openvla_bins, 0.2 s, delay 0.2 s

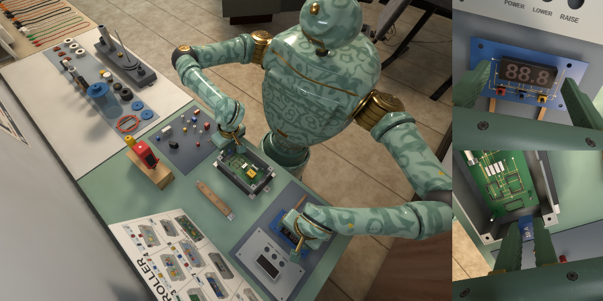R 8 -2 756, -1 50 86, -77 55 -32, 15. L 217 275 664, 0 51 86, -71 -60 36, 86. Base. Camera 1616, 0 -51 -86

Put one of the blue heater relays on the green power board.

132 140 142 128 126 125 0 128 128 128 128 128 128 199 128 128 128
